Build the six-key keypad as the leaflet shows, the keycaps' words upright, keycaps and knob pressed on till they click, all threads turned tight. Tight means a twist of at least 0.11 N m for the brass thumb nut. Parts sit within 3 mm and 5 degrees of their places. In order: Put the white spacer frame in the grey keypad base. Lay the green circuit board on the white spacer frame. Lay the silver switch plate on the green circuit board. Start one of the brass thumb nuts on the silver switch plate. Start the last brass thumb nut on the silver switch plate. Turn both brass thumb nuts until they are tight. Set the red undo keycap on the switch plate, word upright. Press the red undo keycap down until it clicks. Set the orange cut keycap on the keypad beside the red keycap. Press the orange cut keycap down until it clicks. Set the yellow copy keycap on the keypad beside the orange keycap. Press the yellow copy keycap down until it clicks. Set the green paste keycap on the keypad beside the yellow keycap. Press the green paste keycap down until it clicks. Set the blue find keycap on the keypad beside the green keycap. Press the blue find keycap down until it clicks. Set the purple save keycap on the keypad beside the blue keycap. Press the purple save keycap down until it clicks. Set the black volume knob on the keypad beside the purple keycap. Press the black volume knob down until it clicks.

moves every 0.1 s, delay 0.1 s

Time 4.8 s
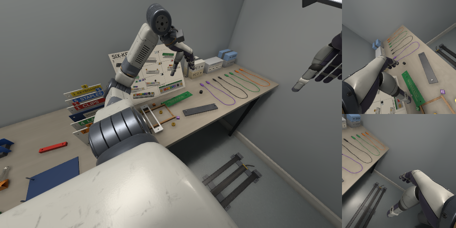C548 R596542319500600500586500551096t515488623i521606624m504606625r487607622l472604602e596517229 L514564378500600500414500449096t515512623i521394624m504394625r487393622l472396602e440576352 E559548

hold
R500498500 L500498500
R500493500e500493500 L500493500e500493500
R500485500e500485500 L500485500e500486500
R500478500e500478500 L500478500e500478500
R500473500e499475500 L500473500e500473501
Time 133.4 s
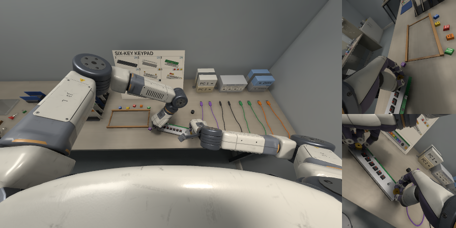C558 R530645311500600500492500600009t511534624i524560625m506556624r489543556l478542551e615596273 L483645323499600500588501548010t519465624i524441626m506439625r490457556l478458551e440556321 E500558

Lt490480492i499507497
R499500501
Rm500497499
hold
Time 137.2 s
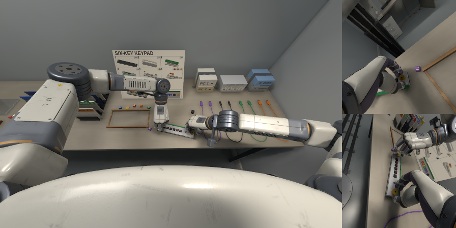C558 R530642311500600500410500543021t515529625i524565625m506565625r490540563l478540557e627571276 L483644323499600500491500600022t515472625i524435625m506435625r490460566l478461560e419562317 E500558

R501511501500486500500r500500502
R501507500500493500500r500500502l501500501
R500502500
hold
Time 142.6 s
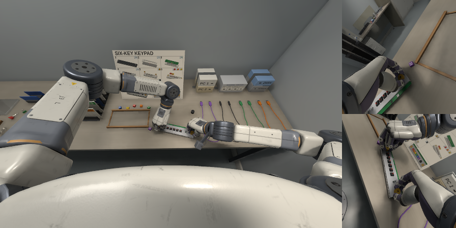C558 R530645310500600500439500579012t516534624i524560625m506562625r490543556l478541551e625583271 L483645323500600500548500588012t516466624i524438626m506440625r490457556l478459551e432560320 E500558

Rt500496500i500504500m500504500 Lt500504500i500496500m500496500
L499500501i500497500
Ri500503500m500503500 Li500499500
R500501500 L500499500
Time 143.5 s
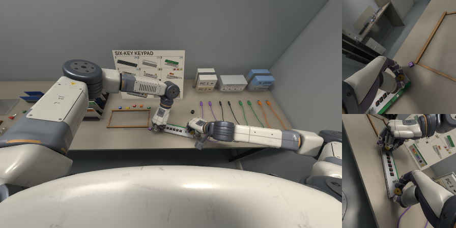C558 R530645310500600500439500579021t516530624i524565625m506566625r490543556l478541551e625583271 L483644323500600500548500588021t516471624i524434626m506436625r490459556l478459551e431560320 E500558

Rt499504500i499497501m500496501r500497510l501498509 L500501500t499495500i499506500m500505500r500501509l500502508
R500501500500501500500m499495500 L500501500500501500500
R500501500500502500500t499504500i500494500m499494500 L501501500500502500500t500495500i499507500
Rt500499500i500494500m500500499l500500502 L501501500t500499499i500502499m500501499
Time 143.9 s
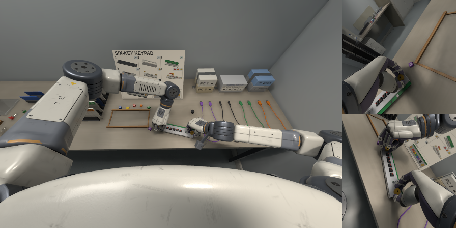C558 R530645311500600501440499580016t515532624i523563626m506563626r490540565l479539559e625583271 L483645323500600500548500587015t515468625i524439626m506438626r490460566l478461559e432560320 E500558

R501501500499502500500t500501500i500497500m500499500 L501501500500501500500t501491497i499505498m500504498r500500499l501499499
Rt501509497i499496498m500495498r500500499l500500499 L501501500500501500500t502483494i498509496m500508496r500500497l501500497
Rt502517494i498492496m500491497r500500497l500500497 L501500500500505500500t501485495l501500497
Rt502522491i498488495m499490495l501500497 L500500500500512500500m500507497r500500497l501500497
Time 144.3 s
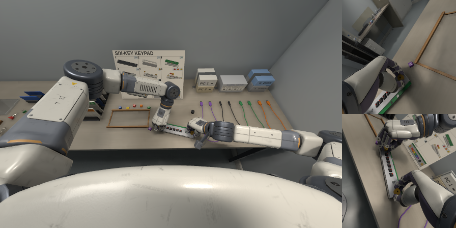C558 R530645310499600500442500581013t515533624i524562626m506561625r490540565l479539559e625583271 L483645322500600500550500586012t515466624i524440625m506439625r490460564l479461558e432560320 E500558

Rt502521493r500500497 L501500500500518500500i499508498r500500497
Rt502520493r500500497l501501498 L500500500500521500500l500500498
Rl501500498 L500500500500522500500m500506498r500500497l500500498e511494502
Rr500500497l500500498 L500500501501522500500t498484495i498510497m500506498l500500498
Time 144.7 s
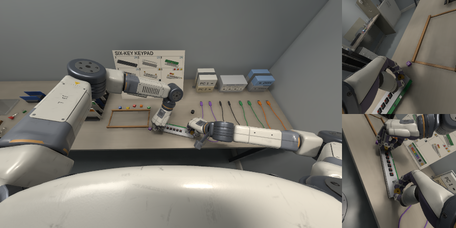C558 R530645310499600500442500581011t515535624i524561625m505560624r490540561l479540556e625583271 L483645322500600500569500572012t518466624i524439626m506440624r491460561l479461555e436559321 E500558

Rl500500498 L500501501501521501500t497481493i498511496m500507497r500499497l500499498
Rr500501497l500500498 L500501501500521501500t496479492i498512495m500508496l500499498
L500500500500516500500t495480492r499499498
Rr500501498l500501498 L500500500500509500500t493479492i498512496m500507497r499499499l500499499
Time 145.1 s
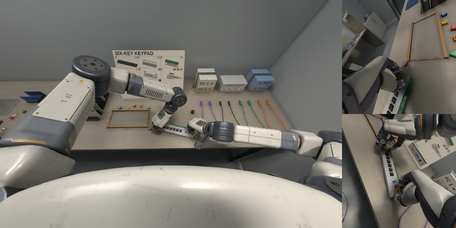C558 R530645310499600500442500581011t515535624i524561625m505560624r490540559l479540553e625583271 L483645323499600500585500552011t520466624i524439625m506441624r491460558l479460552e439558321 E500558

L500500500500503500500
hold
Rr500501499l500501499 Lt491480492r500498499l500499499
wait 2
Rr499501499 Lt490480492i499512496
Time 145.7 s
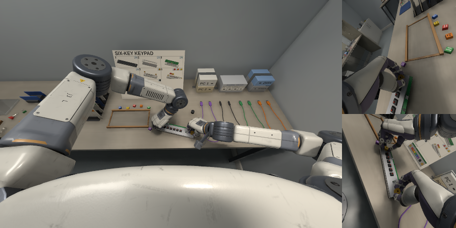C558 R530645310499600500442500581011t515535624i524561625m505560624r490542556l478541551e625583271 L483645323499600500589500546011t520466624i523439626m506441624r490457556l478458551e439557321 E500558

hold
Lt489480492m500506498
hold
L500500500500500500500t489480492i498509497m500507497
Li498507497m500510496
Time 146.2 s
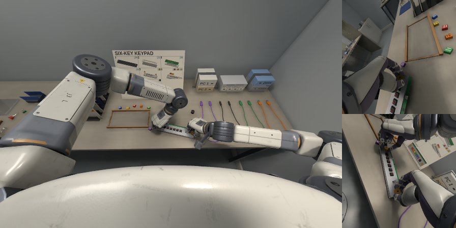C558 R530645310500600500442500581011t515535624i524561625m505560624r489542556l478542551e625583270 L483645323499600500589500546010t518465624i524442625m506439625r490457556l478458551e439557321 E500558

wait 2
L500500500500500500500
hold
Li499506498m501512494
hold
Rt501519493m500492497 Lt494483493i499505498m500511495
Rt501509497i499495498m500496498 Lt496491497i499502499m500506498
R499501500500499500500t500499500i500501500m500501500 L500500499500500500500t500501500i500499500m499500500
Rt500498500i500503500m500502500 Lt500502500i500498500m500498500
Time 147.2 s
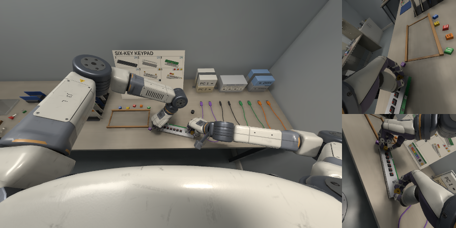C558 R530645310500600500442500581012t515534624i524561625m505561624r489542556l478542551e625583271 L483645323499600500588500547011t517465624i524442624m506438625r490457556l478458551e439557321 E500558

R500501500500499500500t500497500i500504500m500503500 Lt499504500i500496500m500496500
Ri500503500 L500500499
hold
R500501500m500499500 L500499500
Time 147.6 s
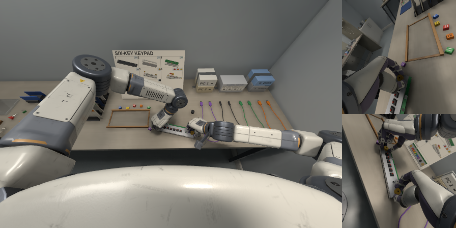C558 R530645310500600500441500580018t514531624i524564625m505564624r489542556l478542551e625583271 L483645322499600500588500547018t516469624i524438625m506434625r490457556l478458551e439557321 E500558

Ri500502501m500499500
Li500499500r500500501l500500501
Lt499501500i500498500m500501500r500500503l500502504
Ri501503501 Li500498501r500501504l500501503
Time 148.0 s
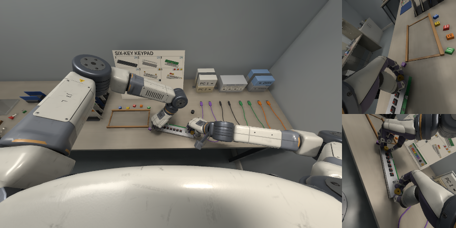C558 R530645310499600500441500580018t514531624i524564625m505563625r489542556l478542551e625583271 L483644323499600500588500547020t516470624i524437625m506434626r490457557l478459552e439557321 E500558

Lt499502501i500498501r500502506l501502505
Lr500502505l500500503
Ri501504501 Li499499500r500500503l500500503
R500501500500499499500 L500500500500499500500r500500502l500500502
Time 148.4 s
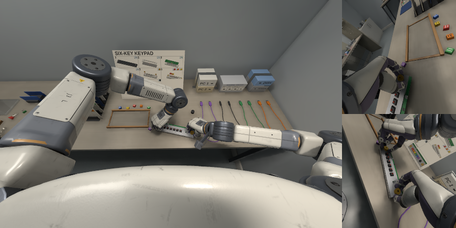C558 R530645311499600500441500580018t514531624i524564625m505563625r489542556l478542551e625583271 L483644323499600500588500547022t515472625i524435626m506435626r490459563l478460557e439557321 E500558

R500500500500497499500 L500499500500496500500r500500502
R500497500500491500500 L500498500500487499500l501500501
R500495500500484500500i500503500 L500496501500475499500l501500501
R500493500500476500500i500499499 L500494501500459500500r500501501e480505497
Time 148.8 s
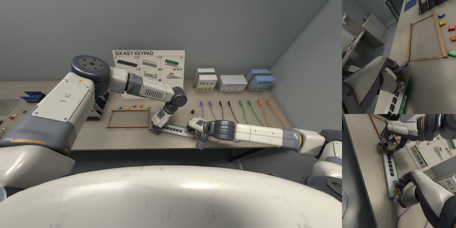C558 R530644310500600500432500573020t514531624i525567626m505563625r489542556l478542551e626580271 L483644323500600500579500561023t515472625i523435625m506435626r490459565l479460558e436558321 E500558

R500493500500470500500i499497499 L500493500500448500500l500501501e474506496
R500495501500468500500 L499496500500442500500e464506493
R500499501500471500500t500498500m500501500r500498503l500499501 L499500500500442499500e460507491
R500506501500477500500m501502500r500498506l501498505 L499506501500451499500
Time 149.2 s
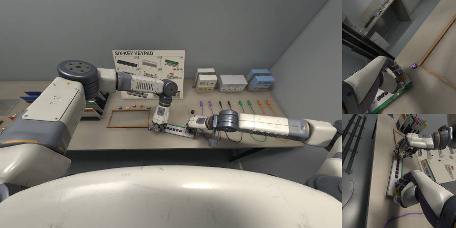C558 R530642311500600500409500540018t514530624i524565625m505563625r489542556l478541551e627571276 L483642323499600501517499599023t515472625i523435625m506435626r490460566l478461559e424560319 E500558

R500510500499484500500i500501501m501502501r500499505l501499504 L499509500499465499500
R500509500 L500507500499481500500
R500504500500497501500r500500502l500500502 L500503500500493500500
Rt501499501
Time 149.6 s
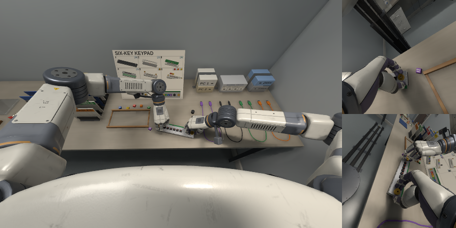C558 R530645311500600500404500527021t514529624i524565626m506565625r490541562l478540555e626570278 L483644323499600500484500599023t515472625i523434625m506435626r490460566l478461559e418563316 E500558

R501501499500500500500i500501500r500500502
Rr500500502l500500502
hold
Rr500500502
Rl501500501
Rt500503500i500499500m500499500l501499501 Lt500497500i500501500m501502500
Rt500507500i500495500m500495500r500500501 Lt500493500i500505500m501505500
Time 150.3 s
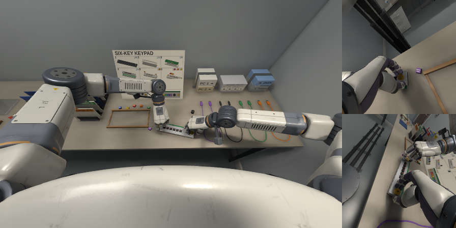C558 R530645311500600500404500527022t515528625i524565625m506565625r490541565l478540559e626570278 L483644323500600500484500599022t515472625i523434625m506435626r490460566l478461559e417563316 E500558

R500501500500501500500 L500501499500502499500m500506500
R501501500500502500500t500506500i500494500m500495500 Lt500493500i500501500m500500499
Rt500503499i500498499m500499499 L500501500500502500500t500497499i500502499m500502499
R501501501500502499500t501511496i499495498m500495497r500500499 Lt500489496i499506498m500506498r500499499l501500499
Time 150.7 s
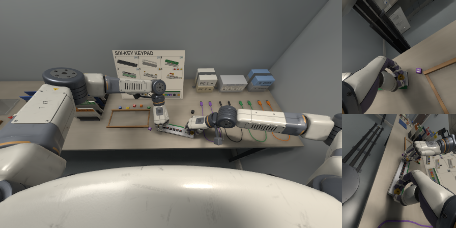C558 R530645311499600500404499528014t515533625i524562626m506562626r490540566l479539559e626570278 L483644323501600500486500599015t515467626i524437626m506437626r490460566l478461559e417563316 E500558

Rt502519493i498492497m500491496r500500497l501500498 L501501500500502500500t501481493i499510497m499511496r500500497l501500497
Rt503523491i498488496m499488495 L500501500500506500500t502477491i498512496m499512495
Rr500500497l501501497 L500500500500513500500r500500497l501500497
Rr500500497 L500500500500518500500r500500497l501500497e515497505
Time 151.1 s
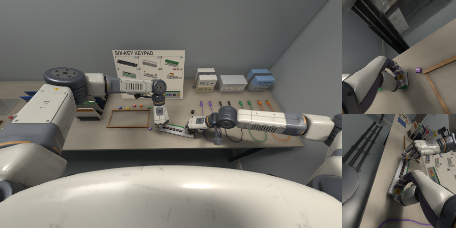C558 R530645311500600500404500529011t515535624i525561625m506561625r490540563l479539557e626570278 L483645323501600500492500600011t516465624i524438625m506440625r490460563l479461557e419563317 E500558

Rl501500498 L500500500500521500500m500509496r500500497
Rr500500497l500500498 L500500500500521500500t499478491r500500497l500500498
L500500500500522501500
Rr500501497l500500498 L499500500500522501500t496478491r500499497l500499498e518495505
